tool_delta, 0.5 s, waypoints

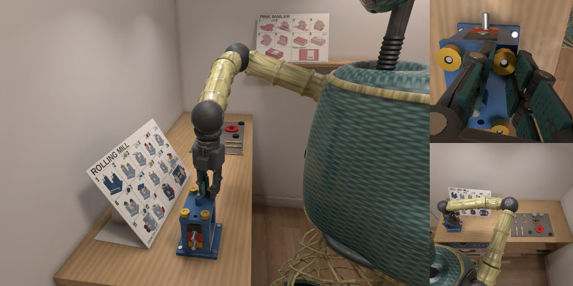R -21 454 614, 0 100 0, 93 0 -37, 23. Base. Camera 624, -1 44 90, 100 1 0

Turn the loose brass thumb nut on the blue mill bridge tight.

R501500502500500499511
